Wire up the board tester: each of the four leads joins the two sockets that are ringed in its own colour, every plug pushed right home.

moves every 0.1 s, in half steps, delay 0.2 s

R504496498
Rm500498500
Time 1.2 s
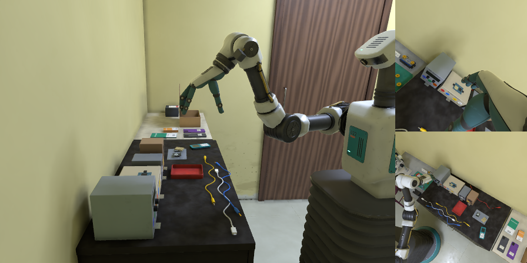C517 R503542456500600500401500489096t515488623i521606624m504606625r487607622l472604602e571557467

Ri498500500m500481499r500489501l500498501
Ri496500500m500456485r500458494l502476507
Ri495500500m502446462r502437467l506446496
Rm502461457r503451448l507440468
Ri498500500m502484470l505463455
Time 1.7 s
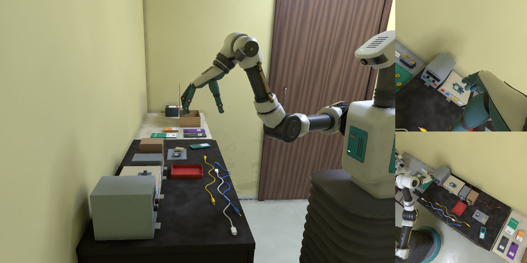C517 R503542456500600500401500489091t515488623i519605624m504582622r487588622l472597606e571557467

Rl501490466
Rm500499494
Rm500500496r500500498l500502495
R503494500m500500497r500501496l501501497
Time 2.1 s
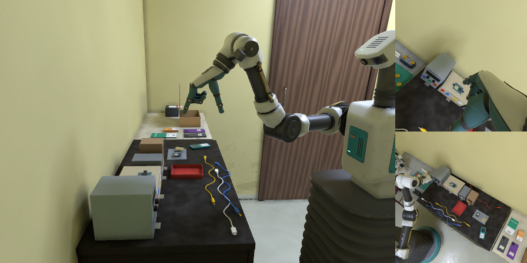C517 R503542456500600500401500489072t515488623i515605624m506544579r490539571l479538566e571557467

R504482498r500501496e502484501
R504466498r500500498l500500499e505468504
R506450499r500500499e508452503
R506444499e506444505
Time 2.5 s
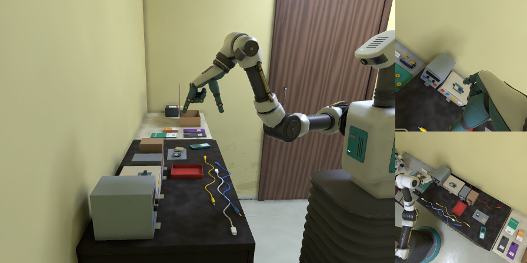C517 R503541456501600500401500489072t515488623i515606624m506544574r490540567l479539560e571556467

R504438498e506438505
R502444497e506444505
R501454498e505454504
R501464498e505462504
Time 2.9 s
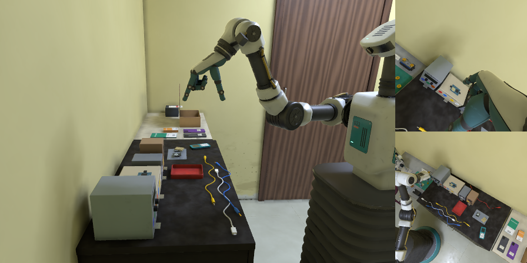C517 R504530456500600500401500489072t515488623i515606624m506544574r490540566l479539560e573545468

R501462498e504462501
R501458498e504458501
R501450498e506450502
R501450498e503450502
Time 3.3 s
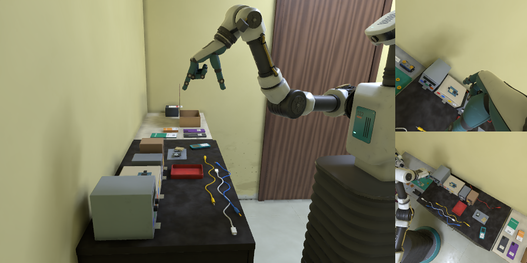C517 R503522456500600500401500489072t515488623i515606624m506544574r490540566l479539560e574536469

R502452497e503452502
R502462497e503462500
R502460497e503460500
R501454498e502454501
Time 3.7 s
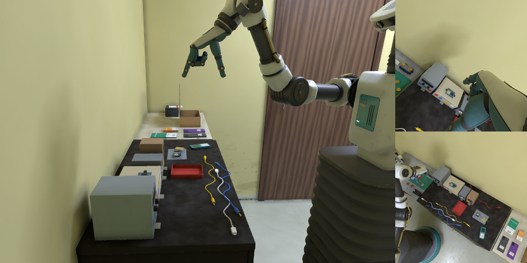C517 R503513456500600500401500489072t515488623i515606624m506544574r490540566l479539560e574526469

R501456498e502458501
R502470497e501470498
R504482498
hold
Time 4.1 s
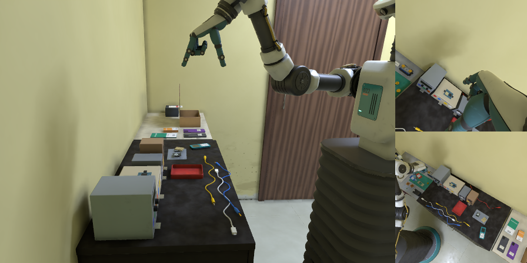C517 R503506456500600500401500489072t515488623i515606624m506544574r490540566l479539560e575518469

hold
hold
hold
hold
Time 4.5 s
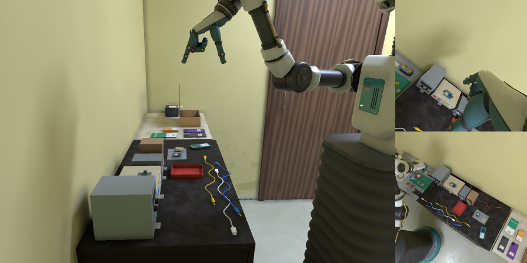C517 R503504456500600500401500489072t515488623i515606624m506544574r490540566l479539560e575516469

B501501501
B506508506
B515519514
B524530523
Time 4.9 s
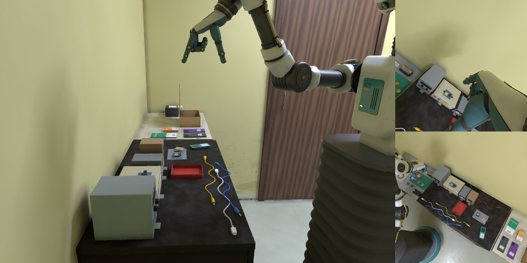C517 R503503456500600500401500489072t515488623i515606624m506544574r490540566l479539560e575516469

B531539530
B536546534
B538550536
B538549537
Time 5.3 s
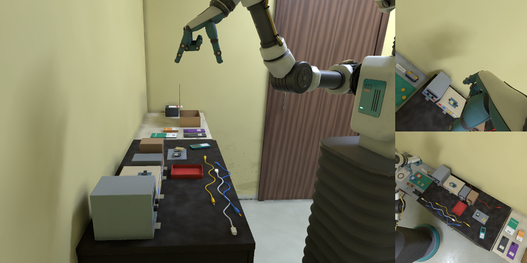C517 R497503436500600500401500483072t515488623i515606624m506544574r490540566l479539560e568515452

B534545534
B529537528
R509492512 B521528521
B512515513
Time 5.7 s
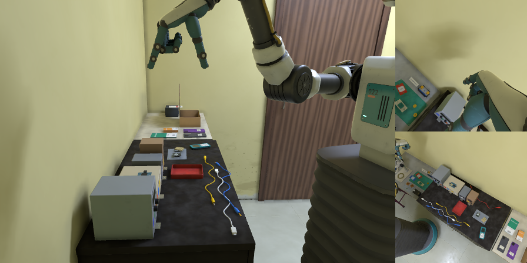C517 R487504396501600500404501473072t515488623i515606624m506544574r490540566l479539560e557516421

hold
hold
hold
hold
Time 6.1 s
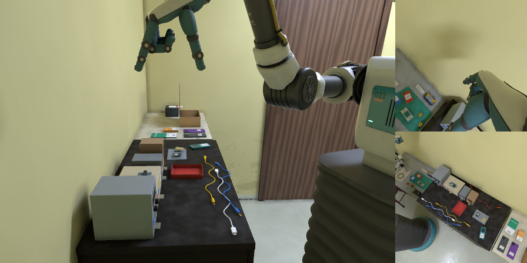C517 R485503380500600500405500469072t515488623i515606624m506544574r490540566l479539560e553516409

hold
hold
hold
hold
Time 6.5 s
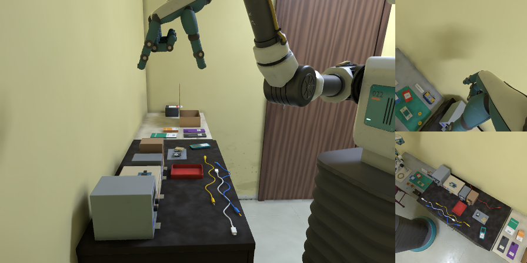C517 R485503383500600500405500469072t515488623i515606624m506544574r490540566l479539560e553516410

hold
hold
hold
R491504508496498499500t500510502i500490502
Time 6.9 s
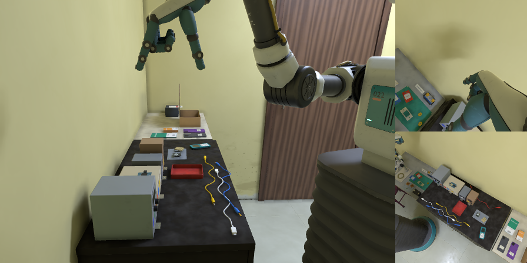C517 R485503382500600500405500469072t515488623i515606624m506544574r490540566l479539560e553516409

R477512521490498497500t500512501i500489501
R460526545481498496500t500513501i500487500
R448536564474498495500t500509497i500488492
R440556585470500500500t500510491i500487484
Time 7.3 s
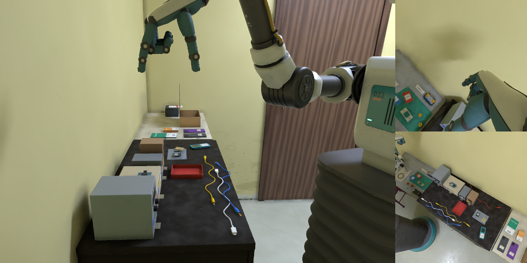C517 R483504384501600497405500468059t515496625i515596626m506544574r490540566l479539560e551517411

R441572593469506505500t501512483i501489484
R454588590474512511500t500509486i501491491
R471592580479514515500t500511491i501490497
R489598576484514515500t501511497i501489500
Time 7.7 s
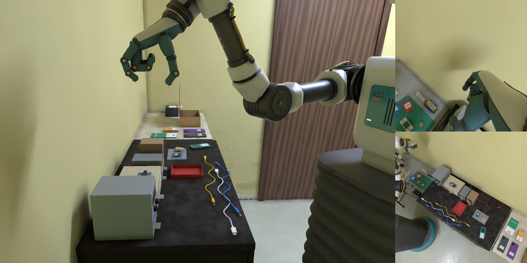C517 R473513396502598481405496469038t516509619i516580613m506544574r490540566l479539560e544530425

R500598577483514513500t501509499i500495500
R512602581486512509500t500504500i500500499
R523600584487508508500t500501499i501496498m500500499r500500499l500500499
R533598584488506506500t500498499i500497500m501500500r499500500l501500500
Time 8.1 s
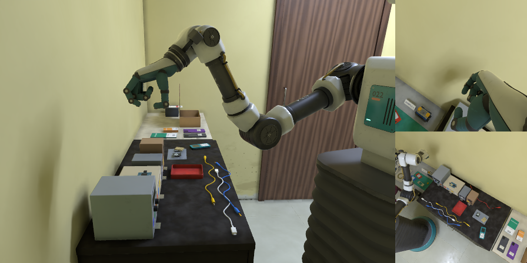C517 R467532412491594467404483479018t517523607i517568608m506544574r490540566l479539560e546555439

R539594578491506506500t501502500i500498501m500500501r499500500
R547594577494506505500t500504499i500497499m500500499r500500499l500500499
R554592575498506506500t501512496i502490495m500500497r500500497l500500498
R559590571t500501499i500498499m499500500r501500500l500499500
